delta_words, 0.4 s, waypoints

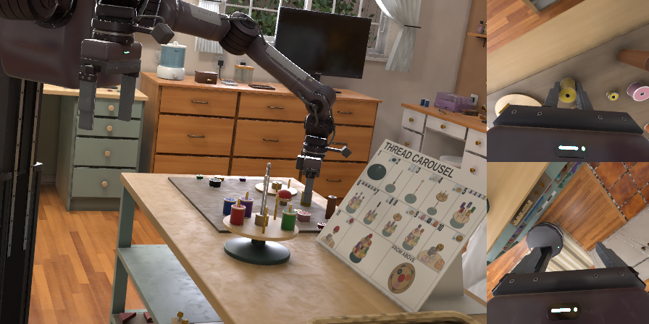R -193 203 1108, 0 100 0, -33 0 -94, 110. L 247 509 1927, -1 100 0, -13 0 -99, 30. Base. Camera 542, 3 22 98, 99 -13 0

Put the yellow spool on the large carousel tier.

R right 0 tipaway 0 L left 2 up 1 near 2 tipaway 0 close 30 B500500500
